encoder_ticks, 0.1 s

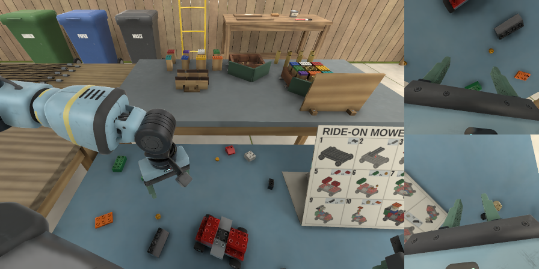R joints 123 68 -105 136 83 -81 -20, 359 -281 861, 0 -1 -100, -100 3 0, 41. L joints 124 49 -108 123 86 -76 -59, 417 203 849, 0 -1 -100, -73 68 0, 86. Torso joints 387. Base. Head 20 43. Camera 199 28 1295, 69 25 -68, 34 -94 0
3442,2822,853,3595,2990,1121,1819,41,3461,2601,815,3449,3023,1186,1382,86,387,0,0,2048,2274,2538

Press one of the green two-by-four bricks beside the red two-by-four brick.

3442,2822,853,3595,2990,1121,1820,41,3454,2702,817,3414,3022,1181,1413,86,387,0,0,2048,2274,2537
